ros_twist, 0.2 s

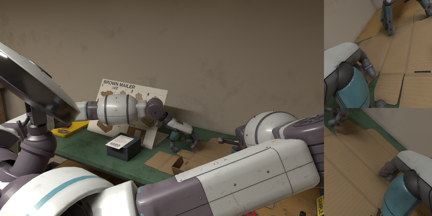R 865 -248 860, 3 0 -100, 93 37 3, 119, tips 22 -13 151, 30 130 154, 5 130 154. L 879 9 857, 10 -12 -99, -64 75 -16, 35, tips 22 -19 139, 24 -95 139, 8 -54 93. Base. Camera -108 -528 1470, 77 53 -34, 58 -82 3

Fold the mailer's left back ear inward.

right_twist: {linear: {x: 0.000, y: 0.000, z: 0.000}, angular: {x: 0.00, y: 0.00, z: 0.00}}
right_gripper: {position: 0.107}
right_thumb: {thumb_x: 0.000, thumb_y: 0.000, thumb_z: 0.000}
right_index: {index_x: 0.000, index_y: 0.000, index_z: 0.000}
right_middle: {middle_x: 0.000, middle_y: 0.000, middle_z: 0.000}
left_twist: {linear: {x: 0.003, y: -0.027, z: 0.066}, angular: {x: 0.00, y: 0.00, z: 0.00}}
left_gripper: {position: 0.020}
left_thumb: {thumb_x: 0.002, thumb_y: -0.005, thumb_z: -0.003}
left_index: {index_x: 0.000, index_y: 0.000, index_z: 0.000}
left_middle: {middle_x: 0.000, middle_y: 0.000, middle_z: 0.000}
cmd_vel: {linear: {x: 0.000, y: 0.000}, angular: {z: 0.00}}
